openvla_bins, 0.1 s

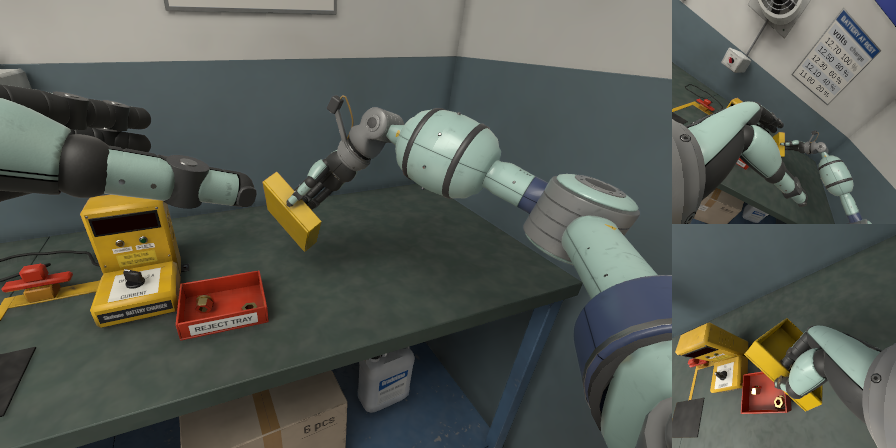R -84 -44 684, -73 67 -10, -10 3 99, 0, tips 15 37 123, 22 51 125, 4 48 124, -12 46 121. L -90 -39 191, 66 -10 74, 71 40 -58, 96, tips 15 12 123, 21 -106 124, 4 -106 125, -13 -107 122. Camera 516, 1 -88 -48

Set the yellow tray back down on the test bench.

137 129 134 135 139 122 0 128 128 128 128 128 128 128 128 128 128 128 128 128 128 128 128 128 128 255 128 128 128 128 128 128 128 128 128 128 128 128
